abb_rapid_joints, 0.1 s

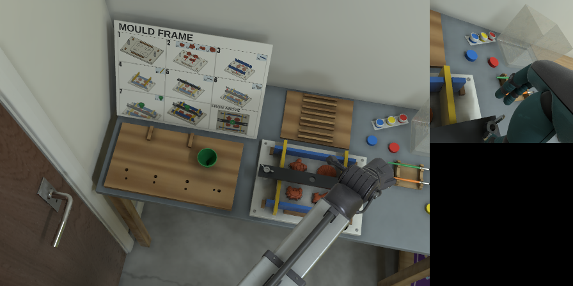R joints 32 82 148 -9 -46 14, 669 -394 72, 0 -1 -100, 74 -67 0, 49, tips 10 16 122, 24 80 123, 6 80 122, -8 31 78, -18 32 70. Torso joints 672. Base. Camera 165 -93 1318, 40 8 -92, 19 -98 -1
MoveAbsJ [31.9,82.4,147.8,-9.0,-46.0,14.3], vmax, fine, tool0;
g_MoveTo 48.7;
Set_thumb [10.3,16.2,121.6];
Set_index [23.5,80.1,122.8];
Set_middle [6.4,79.7,122.4];
Set_ring [-8.4,31.3,78.0];
Set_little [-18.3,32.1,70.2];
Set_torso [671.6];
Set_base [0.0,0.0,0.0];

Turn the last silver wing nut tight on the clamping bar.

MoveAbsJ [31.7,82.5,159.3,-4.1,-45.7,6.7], vmax, fine, tool0;
g_MoveTo 52.5;
Set_thumb [14.3,12.0,121.9];
Set_index [23.6,80.2,123.5];
Set_middle [6.3,79.2,122.3];
Set_ring [-8.4,31.1,77.2];
Set_little [-18.0,31.9,69.9];
